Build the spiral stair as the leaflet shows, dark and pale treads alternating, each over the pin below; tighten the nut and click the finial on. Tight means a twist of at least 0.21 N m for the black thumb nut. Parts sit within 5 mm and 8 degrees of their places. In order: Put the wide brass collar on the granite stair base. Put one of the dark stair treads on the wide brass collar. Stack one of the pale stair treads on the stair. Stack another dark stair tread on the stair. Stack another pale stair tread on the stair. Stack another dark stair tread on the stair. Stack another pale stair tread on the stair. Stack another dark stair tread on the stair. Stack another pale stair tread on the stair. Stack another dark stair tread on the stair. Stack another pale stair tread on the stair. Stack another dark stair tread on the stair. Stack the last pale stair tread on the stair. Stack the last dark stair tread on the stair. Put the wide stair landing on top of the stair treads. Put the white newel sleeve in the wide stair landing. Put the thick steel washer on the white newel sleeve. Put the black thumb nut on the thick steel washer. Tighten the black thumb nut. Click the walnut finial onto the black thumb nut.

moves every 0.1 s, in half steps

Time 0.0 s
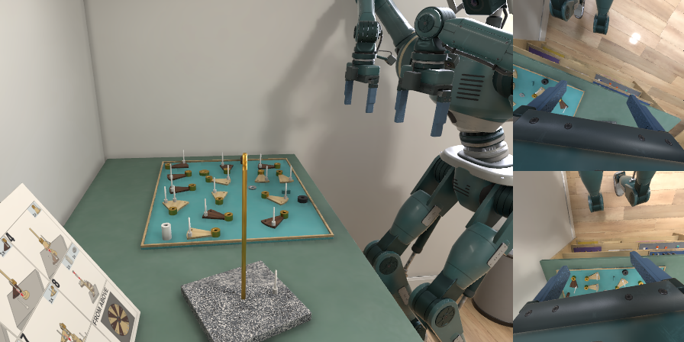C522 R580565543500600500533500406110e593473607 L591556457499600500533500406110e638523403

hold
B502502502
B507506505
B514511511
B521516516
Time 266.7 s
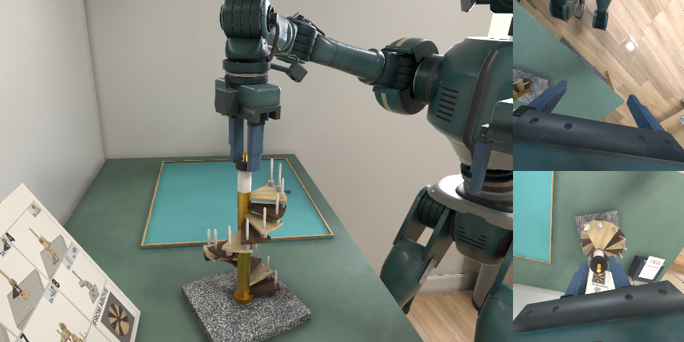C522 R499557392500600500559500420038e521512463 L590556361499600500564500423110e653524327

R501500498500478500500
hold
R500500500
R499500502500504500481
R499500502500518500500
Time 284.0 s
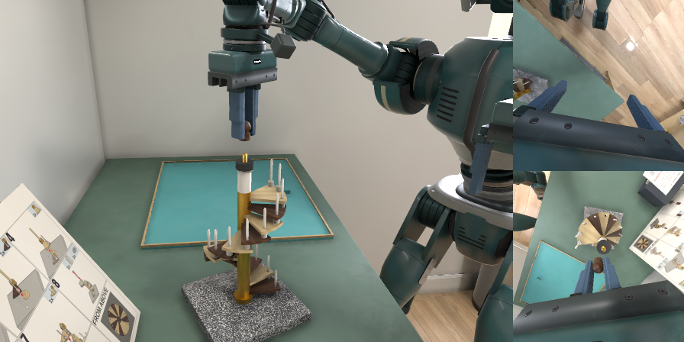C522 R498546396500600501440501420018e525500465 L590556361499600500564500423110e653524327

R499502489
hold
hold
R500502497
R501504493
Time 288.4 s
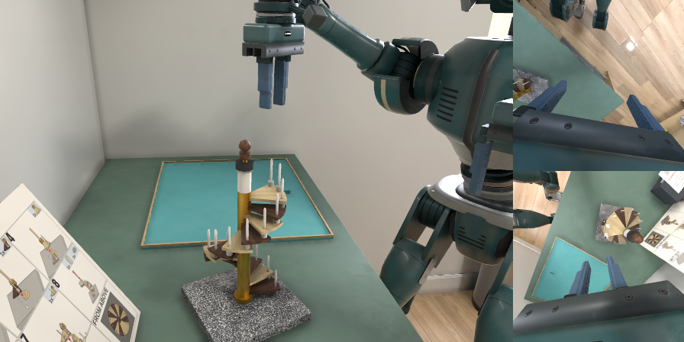C522 R509537412500600500441500420030e524493485 L590556361499600500564500423110e653524327

hold
hold
hold
hold
hold
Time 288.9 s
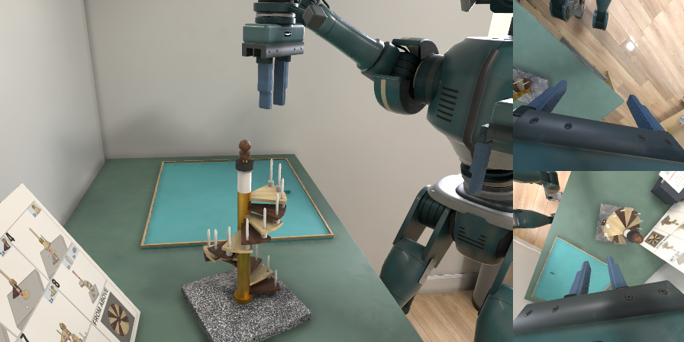C522 R509537412500600500441501420030e524493485 L590556361499600500564500423110e653524327

hold
hold
hold
hold
hold
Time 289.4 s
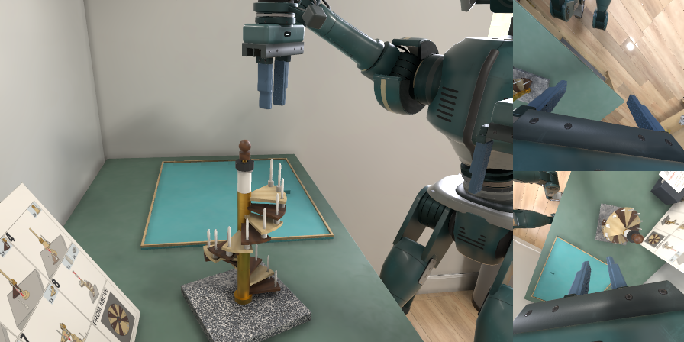C522 R509537412500600500441501420030e523493485 L590556361499600500564500423110e653524327

done
